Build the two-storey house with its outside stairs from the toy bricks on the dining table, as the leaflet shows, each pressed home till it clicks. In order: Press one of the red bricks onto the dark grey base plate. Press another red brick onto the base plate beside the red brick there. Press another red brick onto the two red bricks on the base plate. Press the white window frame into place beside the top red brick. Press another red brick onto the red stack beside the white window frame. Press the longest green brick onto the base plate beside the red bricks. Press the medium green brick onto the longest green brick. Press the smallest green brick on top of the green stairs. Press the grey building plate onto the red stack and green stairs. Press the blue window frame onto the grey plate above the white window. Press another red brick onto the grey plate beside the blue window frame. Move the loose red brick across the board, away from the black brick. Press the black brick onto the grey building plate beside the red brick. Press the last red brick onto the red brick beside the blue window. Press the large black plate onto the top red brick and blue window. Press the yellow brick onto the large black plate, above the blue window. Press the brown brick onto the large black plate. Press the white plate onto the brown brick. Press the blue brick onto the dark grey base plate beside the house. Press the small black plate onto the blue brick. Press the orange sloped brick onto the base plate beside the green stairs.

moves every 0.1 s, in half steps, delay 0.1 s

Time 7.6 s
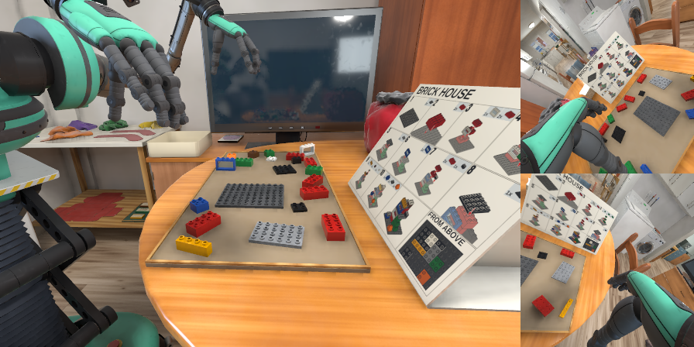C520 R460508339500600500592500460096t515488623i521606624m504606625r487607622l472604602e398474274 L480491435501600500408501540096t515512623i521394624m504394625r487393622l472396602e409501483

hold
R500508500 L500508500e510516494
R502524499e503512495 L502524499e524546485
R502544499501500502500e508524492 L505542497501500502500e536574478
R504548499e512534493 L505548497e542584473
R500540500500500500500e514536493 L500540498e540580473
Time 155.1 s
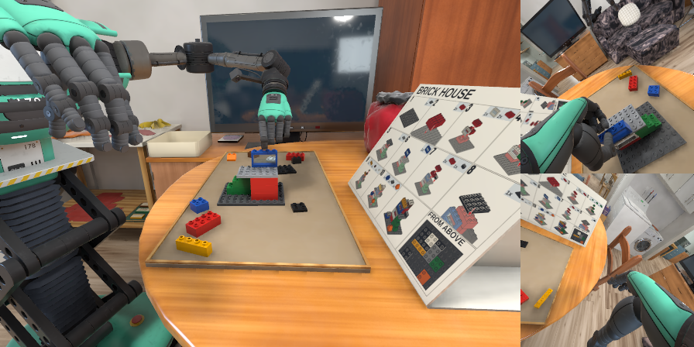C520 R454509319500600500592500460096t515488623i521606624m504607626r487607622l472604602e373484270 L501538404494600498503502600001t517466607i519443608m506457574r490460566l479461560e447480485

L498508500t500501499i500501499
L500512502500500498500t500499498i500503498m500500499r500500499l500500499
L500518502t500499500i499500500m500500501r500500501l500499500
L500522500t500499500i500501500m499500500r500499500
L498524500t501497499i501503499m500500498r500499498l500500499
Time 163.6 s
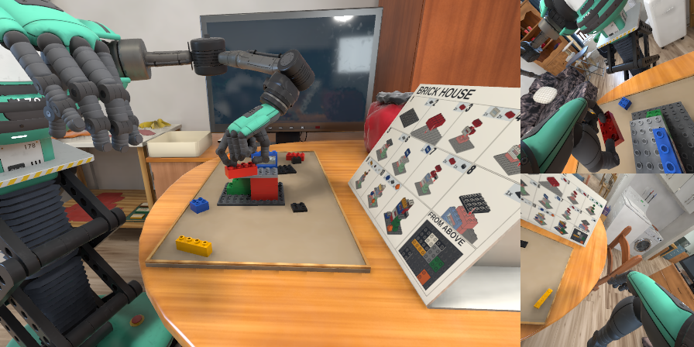C520 R454509318500600500592500460096t515488623i521606624m504607626r487607622l472604602e373484270 L491542384497600498595504531019t517477607i517430608m506455564r490457557l479458552e462482449

L546494545502542500500i501507498r500500499
L535500534502532500500
L520506519502520499500
L508510508
L501508502t500495498i501506497
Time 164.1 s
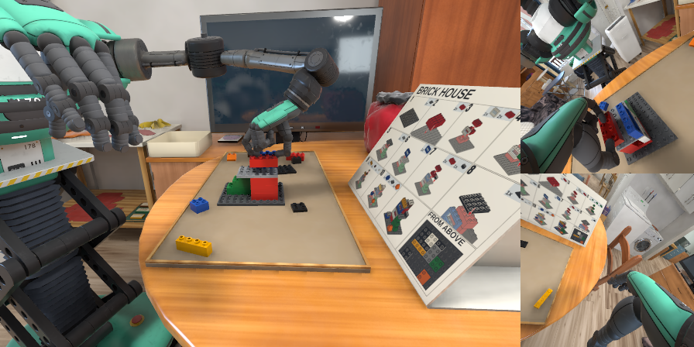C520 R454509319500600500592500460096t515488623i521606624m504607626r487607622l472604602e373484270 L502542394496600499600504499019t517477607i517430608m506455563r490457556l478458551e463484438

L500506500t500497499i500504498m500500501
Lm500500502r500500502l501501502
L498502500i501503499m500500503r500501503
Lm500500503l501501502
Ll500500502
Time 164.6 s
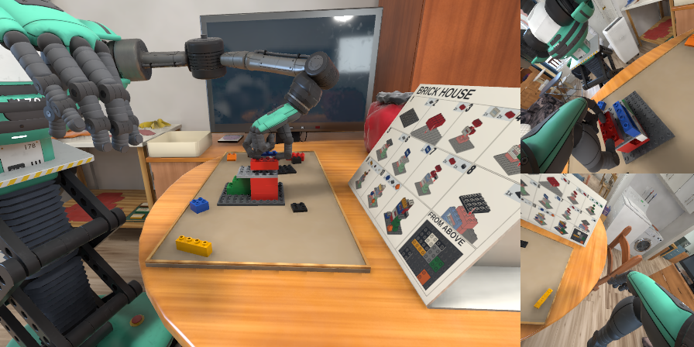C520 R454509319500600500592500460096t515488623i521606624m504607626r487607622l472604602e373484270 L502543394496600499600504498019t517477607i517430608m506456564r490458557l478459552e463484437

hold
hold
L500504500502502499500
L498510500505506497500
L498512500
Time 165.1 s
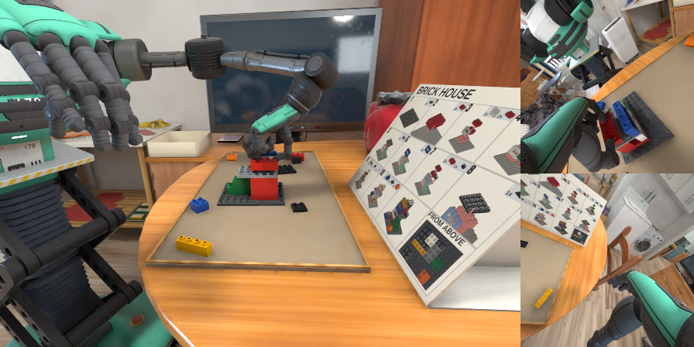C520 R454509319500600500592500460096t515488623i521606624m504607626r487607622l472604602e373484270 L502544394497600501600503497019t517477607i517430608m506455567r490458559l478459554e463484437

L498508501
L501504502
L503502505
L500502502
L496502501
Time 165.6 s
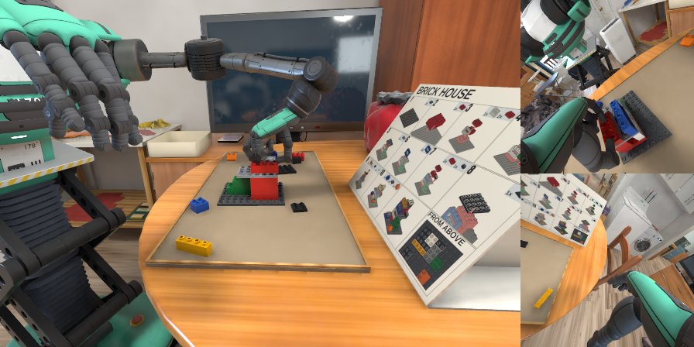C520 R454509319500600500592500460096t515488623i521606624m504607626r487607622l472604602e373484270 L502545395498600502600502495019t517477607i517430608m506455567r490458559l478459554e463485437

L498502500i500504499m500501501r500500501
L502502500t500496499
Li500505499m500500499r500500499l501500499
L498504500t500495498i501506498m500499498r500499498l501500498
L497510497m500500497r500499497l500499498
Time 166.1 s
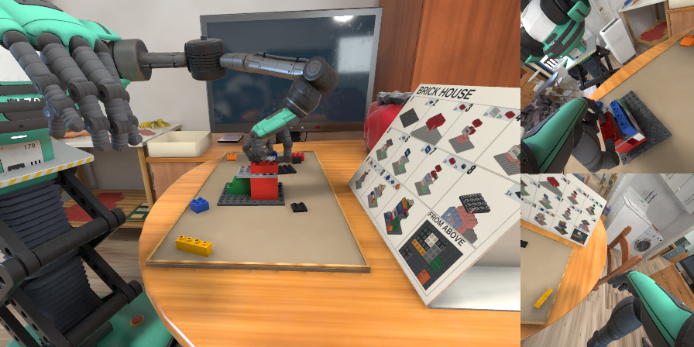C520 R454509318500600500592500460096t515488623i521606624m504607626r487607622l472604602e373484270 L502545395498600502600502495019t517477606i517430608m506456567r490458559l478459554e463485437

L499518498499500498500t500494498i501507498m500500497l500499498
L499526498499500496500m500499498r500499498
L499532498499500496500i501507499l500500499
L499540498501502496500t500494499i501507499
L500546498501502496500
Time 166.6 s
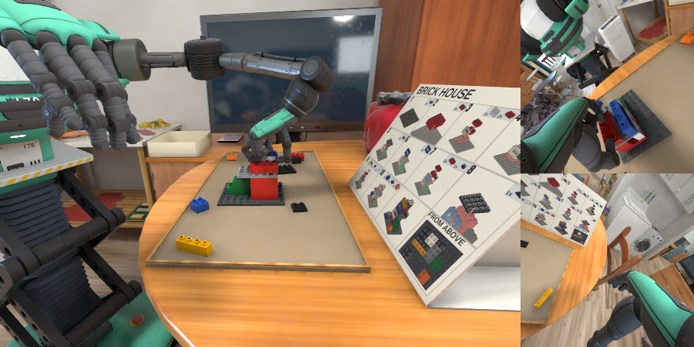C520 R454509319500600500592500460096t515488623i521606624m504607626r487607622l472604602e373484270 L501546395500600501600500495020t517477606i517430606m506455563r490457556l478458552e463485438

L500548498501500496500
hold
hold
L501536496503502503500
R506504500 L506504500500500500500
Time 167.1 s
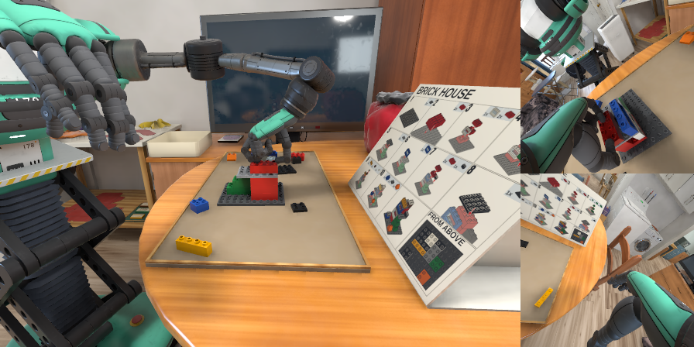C520 R453509319500600500592500460096t515488623i521606624m504607626r487607622l472604602e373484270 L501546395500600501600500495020t517478605i517430605m506455563r490457556l478458551e463485438

hold
R504500499
Lm500500499
hold
L502508499500500500500
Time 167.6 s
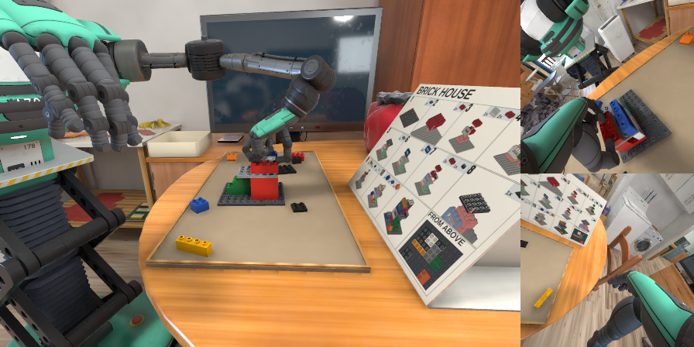C520 R454509318500600500592500460096t515488623i521606624m504607626r487607622l472604602e373484270 L502546394500600501600500495020t517477606i517430607m506455563r490457556l478458551e463485438

L501510494503502503500
L500510492505502503500
L500508492506502501500
hold
hold
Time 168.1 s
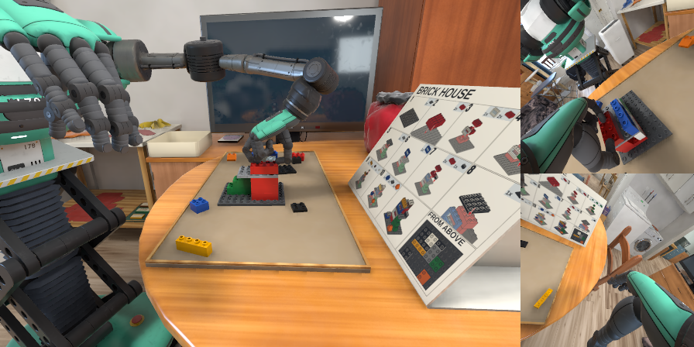C520 R454510319500600500592500460096t515488623i521606624m504607626r487607622l472604602e373484270 L502546394498600504600502494019t517477606i517429607m506455562r490457556l478458551e463486435

L500506498
L502506499
L504506499
L500506500
L496506499
L500506500
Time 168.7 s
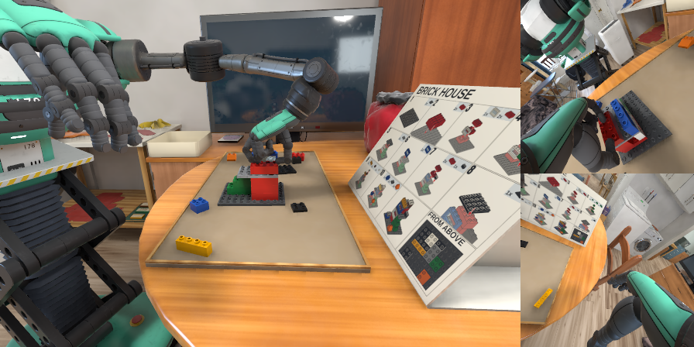C520 R454510318500600500592500460096t515488623i521606624m504607626r487607622l472604602e373484270 L502546394499600504600502494020t517477606i517430607m506455562r490457556l478458551e463486435

L504508499
L502508499
L499508498
L499514496
L499522496499500498500
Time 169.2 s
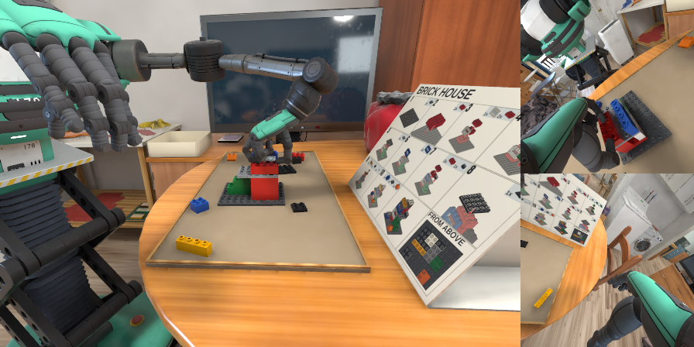C520 R454510319500600500592500460096t515488623i521606624m504607626r487607622l472604602e373484270 L502546394499600504600502494020t517477606i517430607m506455562r490457556l478458551e463486435

L499528496499500496500
L500534498499500496500
L500538498499500496500
L501542496
L501542496501500496500
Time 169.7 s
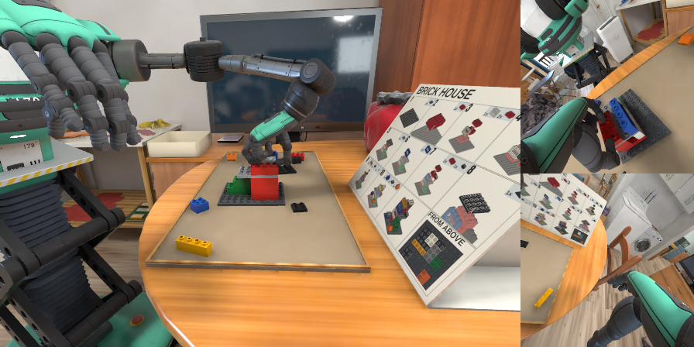C520 R454509319500600500592500460096t515488623i521606624m504607626r487607622l472604602e373484270 L502547394501600503600499494020t518477606i517430606m506455562r490457556l478458551e463486436

hold
L501542496
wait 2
L503532497501500502500t500496500i500503500
L505520495500500506500t500499500i500501500
L505510495501500504500t500501500i500499500
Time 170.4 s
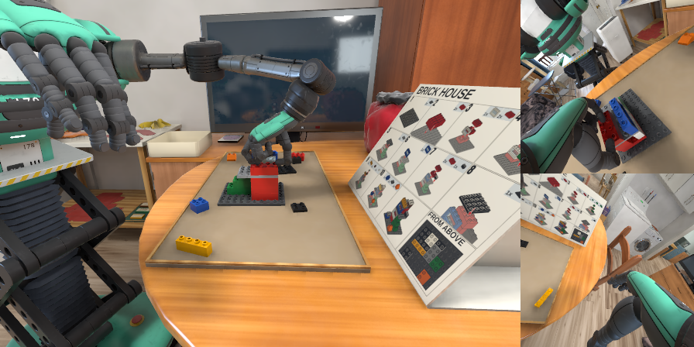C520 R453509319500600500592500460096t515488623i521606624m504607626r487607622l472604602e373485270 L502547394500600503600500494020t518477605i517429606m506455562r490457556l478458551e463487435

L501500494t500503501i500499500
L501496496t500504502i500499500
L500498498
hold
hold
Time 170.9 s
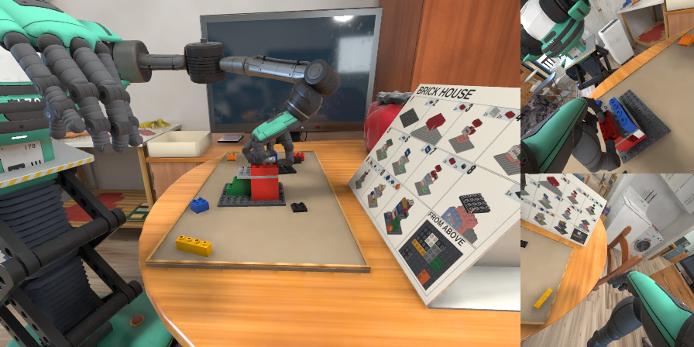C520 R454510318500600500592500460096t515488623i521606624m504607626r487607622l472604602e373484270 L502547393498600504600502494024t518480606i517426606m506455562r490457556l478458551e463487434

hold
L500488500t499499500i499500501m500502512r500503510l501502508e501488496
L500474502500498500500t499496500i500503501m500502510r500503508l501502507
L503456511500488500500t499500500i500500501m500500509r500502507l501502506
L506452524500476500500t500496500i501504500m500499501r500500501l500500501
L510462542500460500500t500501500i500499501m500500502r500500502l500500501
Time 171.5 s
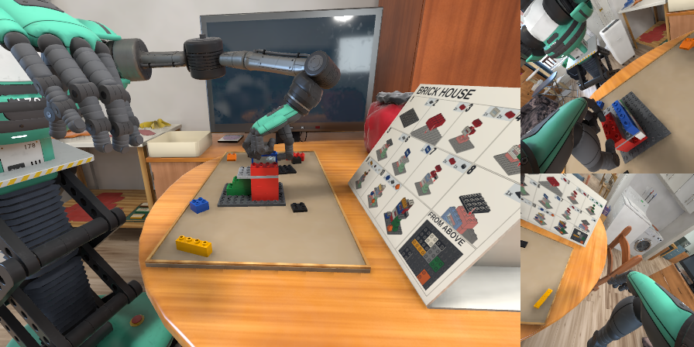C520 R454510318500600500592500460096t515488623i521606624m504607626r487607622l472604602e373484270 L502543393498600504600502495020t517478606i517428606m506457572r490460564l479461558e463484435

L515478555500448500500
L517492562498440501500i499498501r500500501e492494582
L517496562498440500500
L515498562498440500500
L515498562498438500500
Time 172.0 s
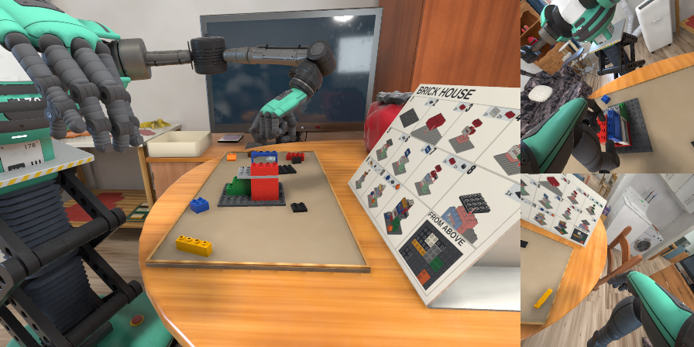C520 R454510319500600500592500460096t515488623i521606624m504607626r487607622l472604602e372484270 L506536407497600502592502540021t517479606i517427608m506457575r490460566l479461559e462481453

L515500564498438500500
L517500564500440500500
L517502562500440500500e465498572
L515500562498440500500e462494571
L515500562498440500500
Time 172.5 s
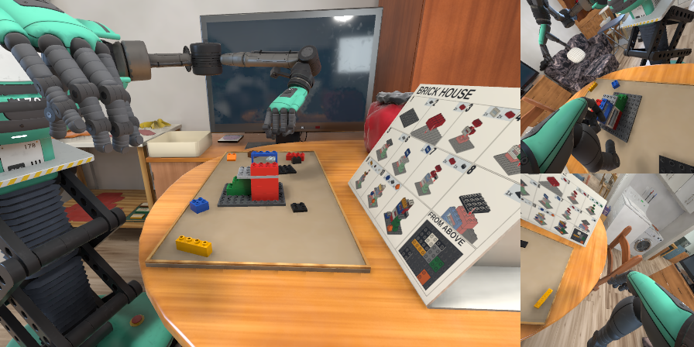C520 R454510319500600500592500460096t515488623i521606624m504607626r487607622l472604602e372484270 L510536422497600500559502581021t517479606i516427608m506457575r490460566l479461559e455482473

L515500562500440500500
L515502562500438498500
L515500562500438498500
L515500562500440498500
L515498562499440498500
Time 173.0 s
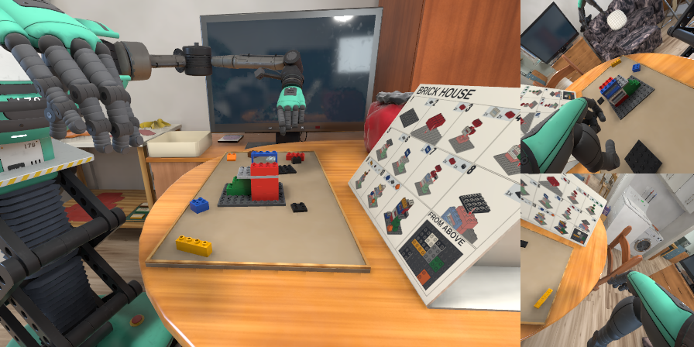C520 R454510318500600500592500460096t515488623i521606624m504607626r487607622l472604602e372484270 L514536436498600498514502599021t517479606i517427608m506457575r490460566l479461559e443482489

L515498562499440498500
L515500562500440498500
L516500560500440498500
L516500560500440498500
L515500562500440500500
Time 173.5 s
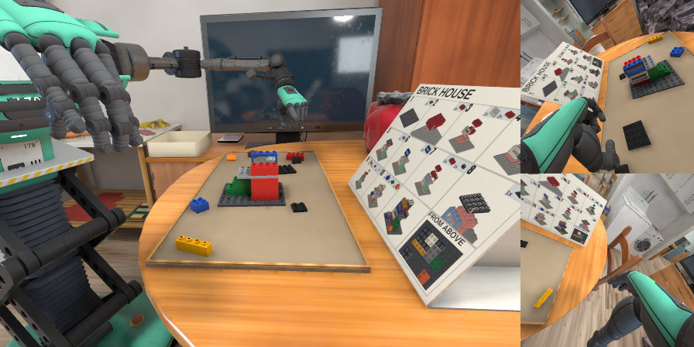C520 R454510318500600500592500460096t515488623i521606624m504607626r487607622l472604602e372484270 L519536453500600497457503590021t517479606i517427608m506457575r490460566l479461559e431484500

L515500562500440500500
L516504560502438499500
L516510560502438499500
L514526559502440499500
L514544557500442498500
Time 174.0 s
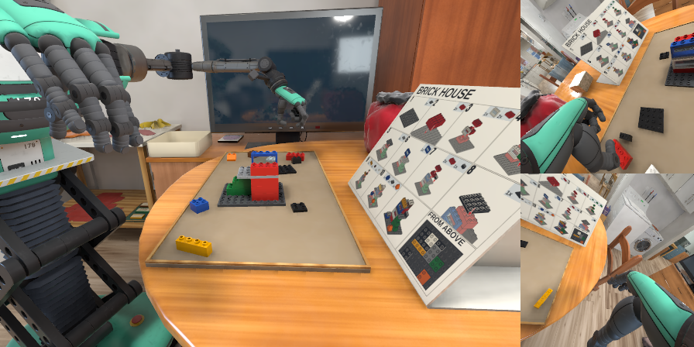C520 R454510318500600500592500460096t515488623i521606624m504607626r487607622l472604602e372484270 L523537469502600498417503556021t517479606i517427608m506457575r490460566l479461559e422485505

L512572544500456498500
L507590529500472498500
L501588513502486500500
L499570506
L500542500
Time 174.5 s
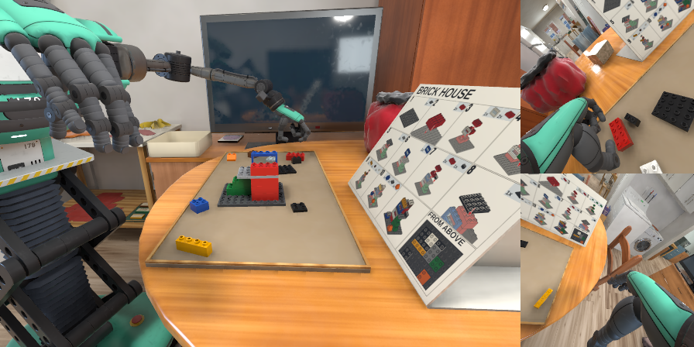C520 R454510319500600500592500460096t515488623i521606624m504607626r487607622l472604602e372484270 L525554478503600499403503526021t517479606i517427608m506457575r490460566l479461559e422486505

L500522500
L500510500
L498506500
hold
hold
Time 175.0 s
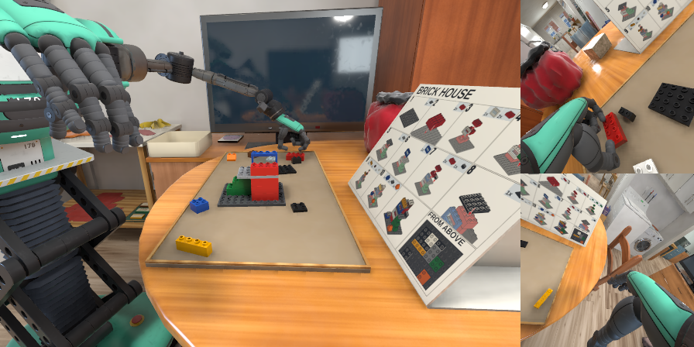C520 R454510318500600500592500460096t515488623i521606624m504607626r487607622l472604602e372484270 L525561479503600499403503525021t517479606i517427608m506457575r490460566l479461559e423487505

L500500500
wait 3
L500504500
L500508498499500498500
L499514498
L498514500
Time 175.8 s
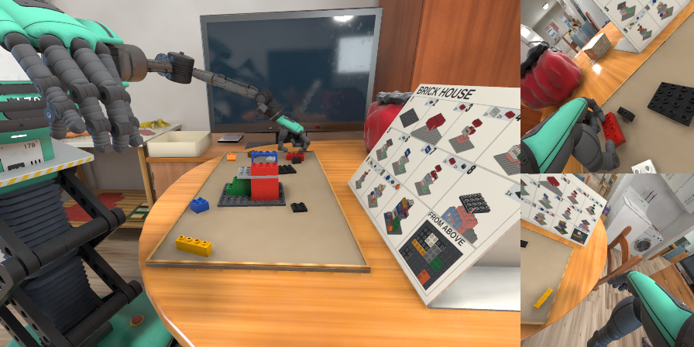C520 R454510318500600500592500460096t515488623i521606624m504607626r487607622l472604602e372484270 L526562478503600499403503525021t517479606i517427608m506457575r490460566l479461559e424487504

L500510500
hold
L500500500
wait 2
Lt501496500i501505500
hold
Li500502500
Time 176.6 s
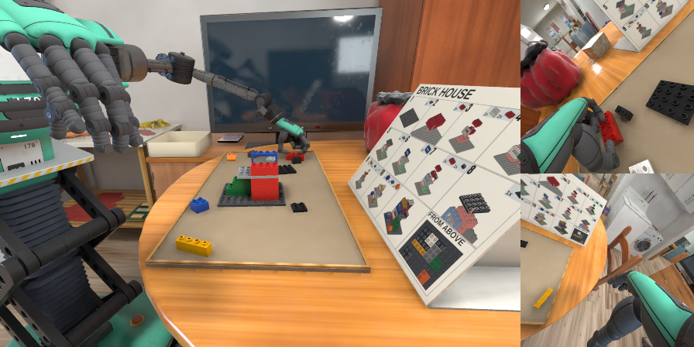C520 R454510318500600500592500460096t515488623i521606624m504607626r487607622l472604602e372484270 L525564478504600499403504525020t517478606i517429608m506457575r490460566l479461559e424487504

Lt500499500m500500499
Lt500497499i500504498m500500497r500499498l500500498
Lt500495499i501506498r500500497l501500497
Lm500500497r500500497
Li501507498m500500497r500500497l501499497
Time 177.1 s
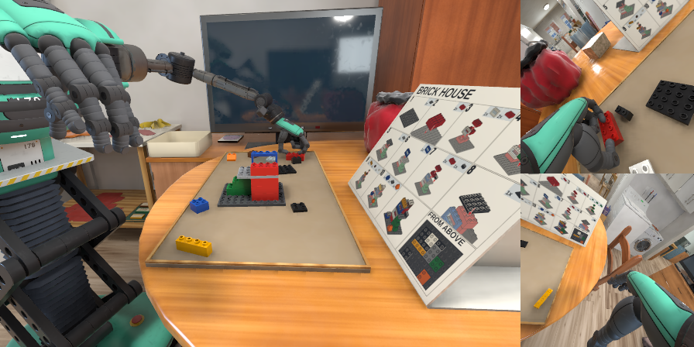C520 R454510318500600500592500460096t515488623i521606624m504607626r487607622l472604602e372484270 L525564478504600499403504525019t517477606i517429608m506457572r490460564l479461557e424487504

Lt501494499m500500497r500500497
Lm500500497r500500497l500500498
Lm500500497r500500497l500500498
L498496500
L496468499500502500500m500500497r500499497l500499498
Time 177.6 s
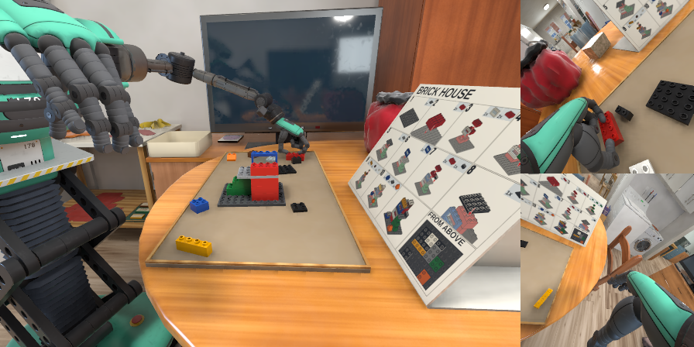C520 R454510318500600500592500460096t515488623i521606624m504607626r487607622l472604602e372484270 L525564478504600499403504525019t517477607i517430608m507457567r490460560l479460554e424487504

L489436493500508500500t500495498i501505498m500500497l500499498
L465426477500524500500i501506498
L434440459500542500500m500499498r499499499l500499499
L414466447498556500500t500494498
L407486442498562500500m500499499r500499499
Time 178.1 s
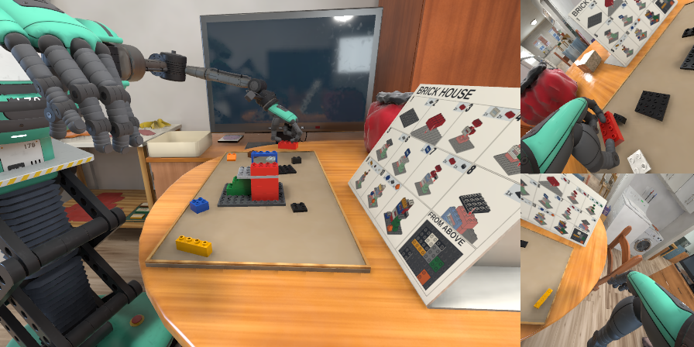C520 R454510318500600500592500460096t515488623i521606624m504607626r487607622l472604602e372484270 L519551474504600499408504540019t517477607i517430608m507456564r490459557l478459551e416486508

L406498441500564502500r500498499e457506514
L404500439500564502500e460510511
L404500439498564501500
L406506441499562504500
L413522445499558504500
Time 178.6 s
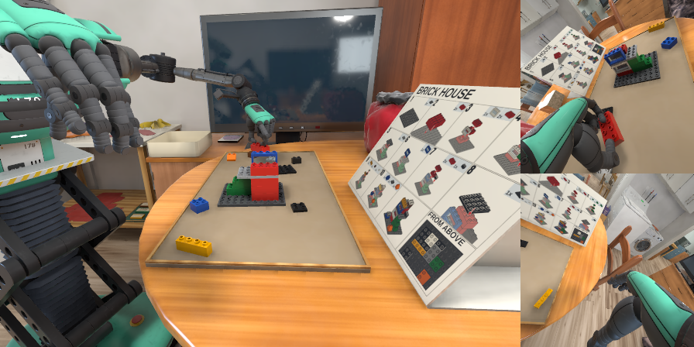C520 R454510318500600500592500460096t515488623i521606624m504607626r487607622l472604602e372484270 L493550458503600497446504584019t517477607i517430608m507455563r490457556l478458551e405487511

L423544452500552502500
L450558469498534501500
L477558486
L493544496500504502500
L498526500
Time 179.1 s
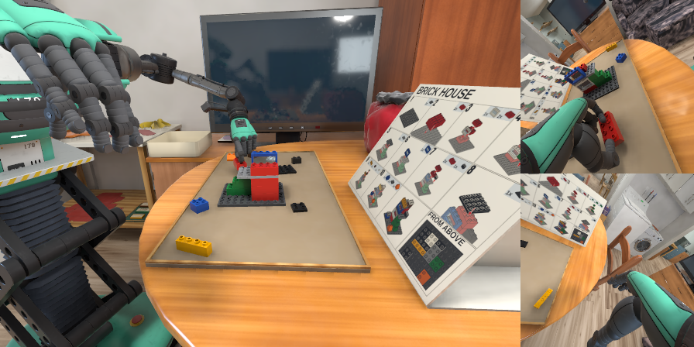C520 R454510318500600500592500460096t515488623i521606624m504607626r487607622l472604602e372484270 L479561449501600496474504596019t517477607i517430608m507455563r490457556l478458551e405487511

L500510500
L500506500
L500504500
hold
hold
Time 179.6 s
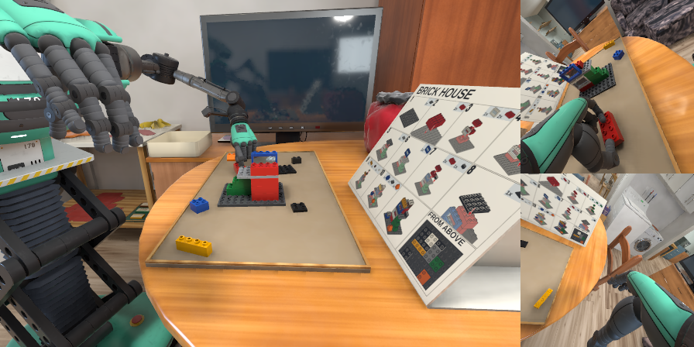C520 R454510318500600500592500460096t515488623i521606624m504607626r487607622l472604602e372484270 L479564449501600497474503597019t517477607i517430608m507455563r490457556l478458551e407487511

Lt501496498i501505498
L500500500500498500500t500499500i500502500
Lt500501500i500499500
L500496502t500502500i500498500
L500490502t500503500i500497500
L500482500i500497500
L499464498t499505501i499494500m500501503r500501502l500501501
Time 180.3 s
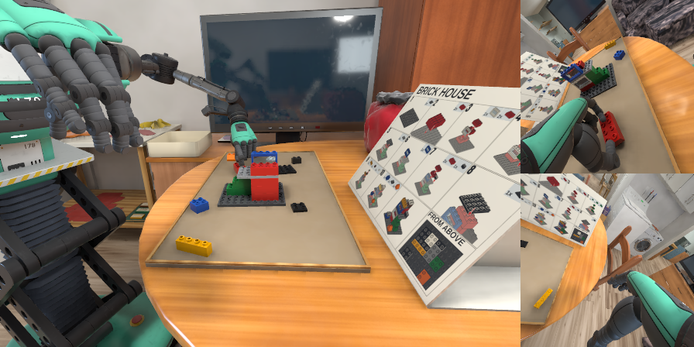C520 R454510318500600500592500460096t515488623i521606624m504607626r487607622l472604602e372484270 L480563450501600497473503596022t517479607i517428608m507455563r490457556l478458551e406487511

L500452500t499504500m500501507r500504504l501503503
L500464502i499497499m500502507r500501505l500501504
L500486500m500500506r500501503l500501503
Lm500500505r500499504l500499504
hold
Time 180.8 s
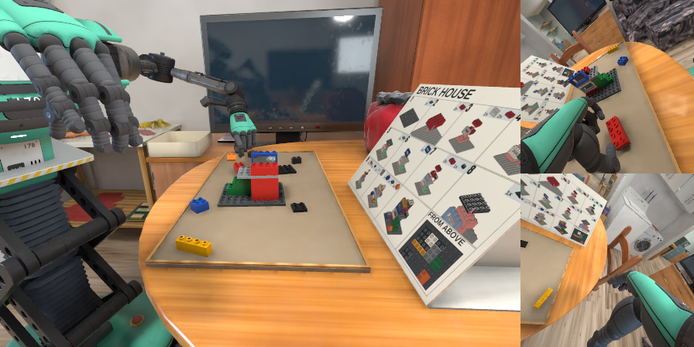C520 R454510318500600500592500460096t515488623i521606624m504607626r487607622l472604602e372484270 L479555450501600497473503596029t516484607i516422607m507457571r490459561l478460555e404486511

Lr500499503
Lr500500502l500500501
hold
L500498498r500501501l500501501
Lr500501501
hold
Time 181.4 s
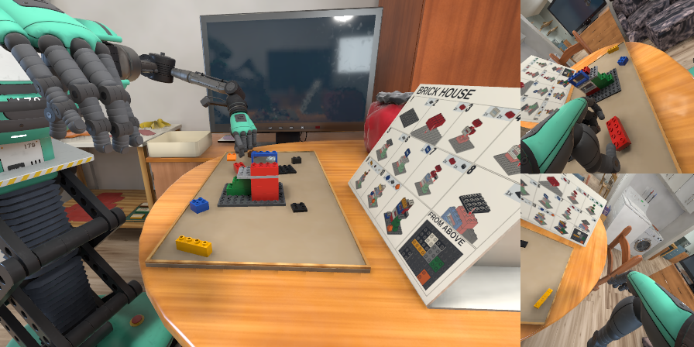C520 R454510318500600500592500460096t515488623i521606624m504607626r487607622l472604602e372484270 L479555450501600497473503596029t516484607i516422607m507457574r490459565l478460558e404486511

Ll501500501
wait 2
L532500512500502500500t501495499i501505500
L566500523
L595502532502502500500t501495500i501505500
L606508537502502500500i500505500
L612510539504504501500
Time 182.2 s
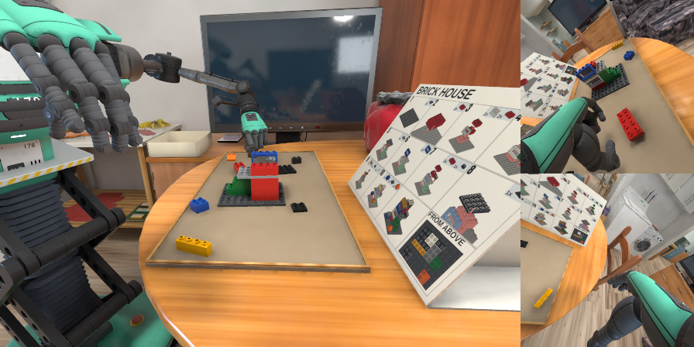C520 R454510318500600500592500460096t515488623i521606624m504607626r487607622l472604602e372484270 L488555452501600497474504597022t517479606i517427607m507457574r490460566l479461560e413487509

L612510539t500499500
L612510539504504499500t500499500
L608510538t499500500i500501500e597500426
L591510531502502499500t500497499i501505499m500500499r500500499l500500499e583506424
L570508524t500499500i500501500m500500501r500500501l500501500
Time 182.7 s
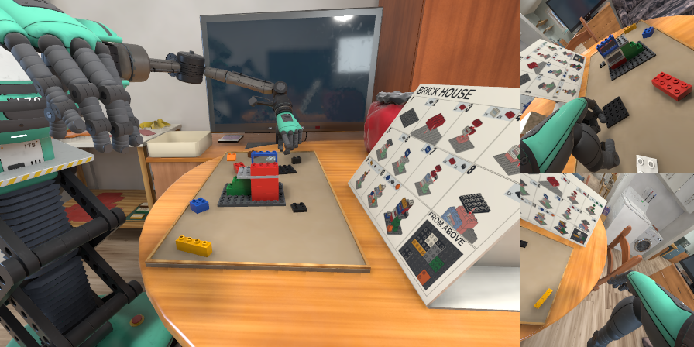C520 R454510319500600500592500460096t515488623i521606624m504607626r487607622l472604602e372484270 L518559463499600499478501597018t517477607i517431607m507457574r490460566l479461560e438487495

L536514513t501499500i500499500r500500501
L513510505
L501508502
L500504502
L500504500
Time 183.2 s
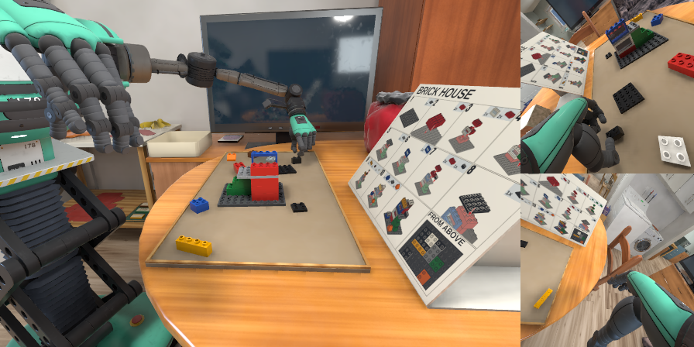C520 R454510318500600500592500460096t515488623i521606624m504607626r487607622l472604602e372484270 L528561466500600499478501597016t517475606i517432607m506457575r490460566l479461560e447490485

hold
hold
hold
L498506501502500500500t500497500i500502500
L497514503t500495500i500504500
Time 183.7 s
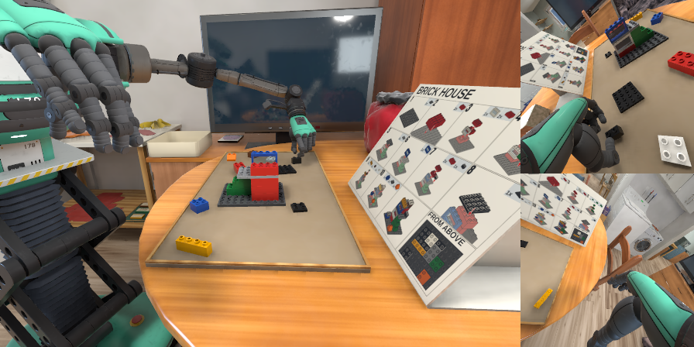C520 R454510318500600500592500460096t515488623i521606624m504607626r487607622l472604602e372484270 L528562466500600499478501597016t517475606i517432607m506457575r490460566l479461560e447490485

L498518501i500504500
L500514500t500497500i501504500
L500508500t500498500i501504500
Lt500498500i500504500
Lt500498500i500504500
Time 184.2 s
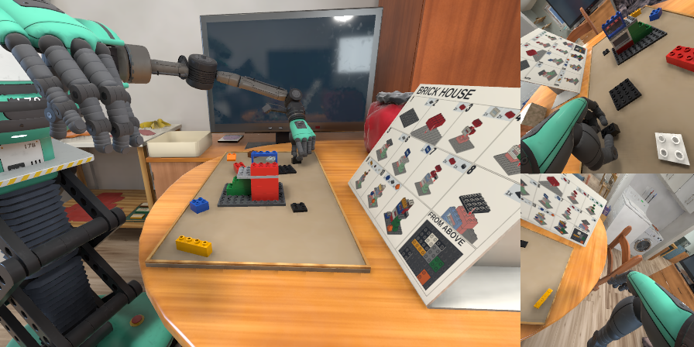C520 R454510318500600500592500460096t515488623i521606624m504607626r487607622l472604602e372484270 L528565466500600500478500597007t517469606i518438607m507457575r490460566l479461560e448491484

Lt500497500i500504500
Lt500497500i500505500
Lt500500499i500501500
Lt501498498i501504498m500500498r500500499l500499499
Lt501497498i501504497m500500497r500500497l500499498
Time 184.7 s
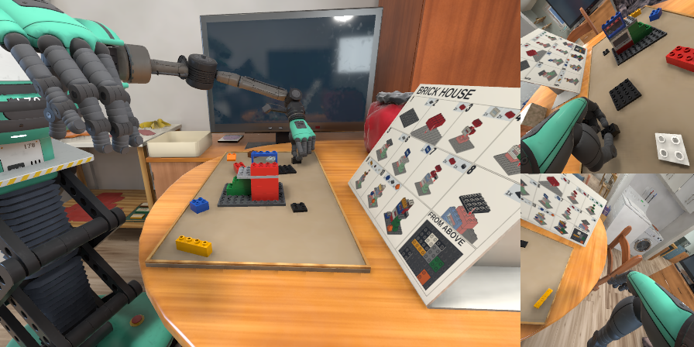C520 R454510318500600500592500460096t515488623i521606624m504607626r487607622l472604602e372484270 L528565466500600500478500598003t517468607i518441608m507457575r490460566l479461560e448491484

Lt501495498i501505497m500500497
L498482500t500495498i501506497m500500497r500500497l501500497
L498450500t500494498i501507497m500500497r500500497
L498416500t500493497l500499498
L498394500t500492496i501508496m500499498r500499498
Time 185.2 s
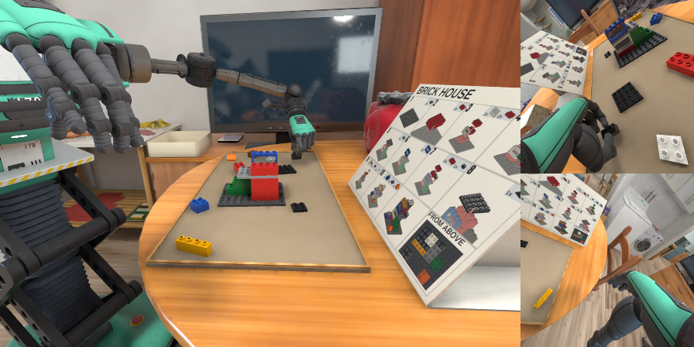C520 R454510318500600500592500460096t515488623i521606624m504607626r487607622l472604602e372484270 L528559467500600500478500598003t518467607i518441608m507457569r490460562l479460556e447490485

L493388488500502500500
L486392472t501491495i502509495m500499498r500499498l500500499
L473410450500506502500
L458438428500508502500t501489494i502511494m500500498l500500498
L448466411500510500500
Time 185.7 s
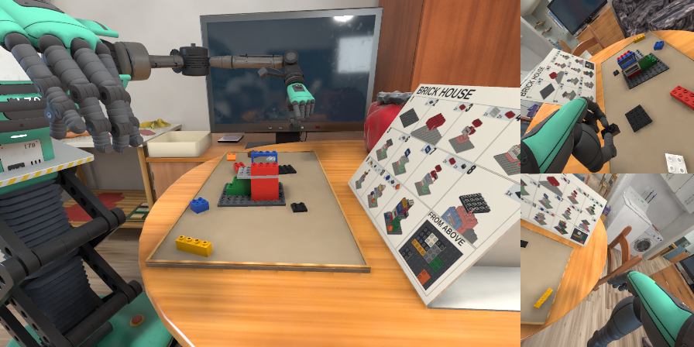C520 R454510318500600500592500460096t515488623i521606624m504607626r487607622l472604602e372484270 L524534459500600500481500598004t518467607i519441608m507455567r490458559l478460554e441482492

L444486401500510500500t501488494i502512494r499499499
L443496399500510500500
L441500398500510502500t501487493i502513493m500500499r500499498l501499499
L443500399498510501500e500494502
L443500399498510500500t501485492i503514491m500500498l500499499
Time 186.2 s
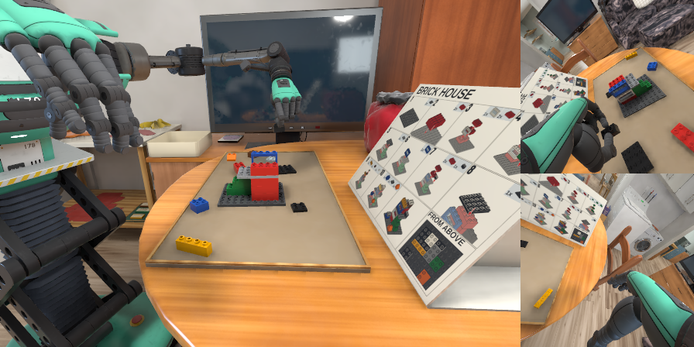C520 R454510318500600500592500460096t515488623i521606624m504607626r487607622l472604602e372484270 L509531435500600501489499599004t518467607i518441609m507456565r490457558l478459552e436482496

L443500399498508500500
L443500399500510500500
L443500399500510500500
L443504399498510500500
L446514404498508500500e528490472
